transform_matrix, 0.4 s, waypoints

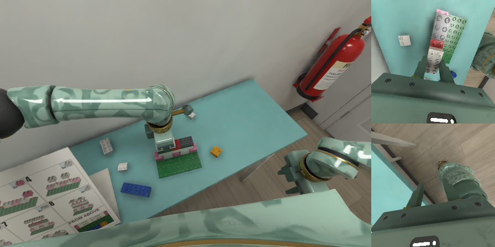R 202 -343 71, 1 1 -100, -100 3 -1, 48. L 375 19 107, 0 0 -100, -99 -11 0, 30. Base. Head -9 57. Camera 116 -11 620, 53 -8 -84, -15 -99 0
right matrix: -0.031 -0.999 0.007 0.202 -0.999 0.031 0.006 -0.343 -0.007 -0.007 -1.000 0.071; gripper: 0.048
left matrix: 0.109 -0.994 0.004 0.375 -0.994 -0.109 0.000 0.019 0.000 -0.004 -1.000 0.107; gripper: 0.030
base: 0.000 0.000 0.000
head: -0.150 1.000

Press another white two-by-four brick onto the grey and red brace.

left matrix: 0.109 -0.994 0.006 0.375 -0.994 -0.109 0.001 0.019 0.000 -0.006 -1.000 0.091; gripper: 0.000
base: 0.000 0.000 0.001
